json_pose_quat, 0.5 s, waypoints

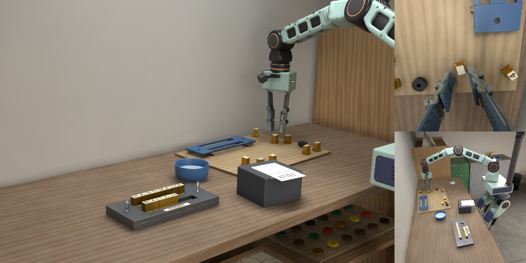R 675 -179 868, 0 0 -100, 96 27 0, 28. Base. Camera -521 1166 1298, 74 -62 -25, -64 -77 2
{"arm": {"position": [0.675, -0.179, 0.868], "rotation": [0.002, -0.605, -0.797, 0.002], "gripper": 0.028}, "base": [0.000, 0.000, 0.000]}

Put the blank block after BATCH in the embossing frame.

{"arm": {"position": [0.677, -0.178, 0.862], "rotation": [-0.003, -0.605, -0.796, 0.000], "gripper": 0.022}}
